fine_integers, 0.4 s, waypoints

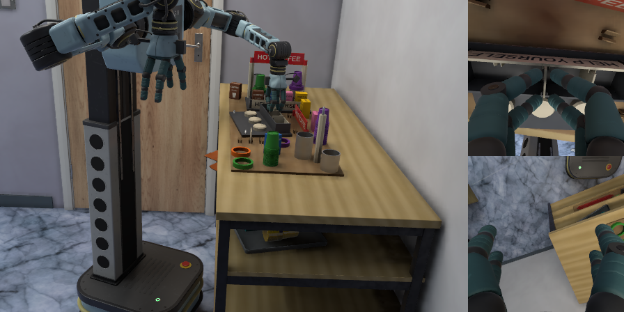R 319 -411 308, 0 0 -100, 0 100 0, 112, tips 19 -66 131, 19 66 131, -19 66 131, -19 -66 131. L 409 325 81, 1 0 -100, 57 -82 1, 8, tips 19 12 130, 19 -12 131, -19 -12 130, -19 10 131. Base. Camera 857 -1428 619, -30 87 -39, 94 35 6
31891,-41088,30839,-41,-31402,-4,11170,1858,-6594,13112,1857,6575,13119,-1857,6575,13119,-1857,-6581,13117,40929,32486,8057,29929,9340,83,805,1858,1230,13027,1857,-1195,13088,-1857,-1223,13047,-1857,1048,13121,0,0,0

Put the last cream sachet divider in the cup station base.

31867,-41182,30815,-10,-31401,6,11170,1858,-6583,13117,1857,6567,13123,-1857,6567,13123,-1857,-6567,13123,40460,27251,10816,28111,13900,16,987,1858,1315,13126,1857,-1314,13108,-1857,-1149,13049,-1857,1293,13075,37,34,-3
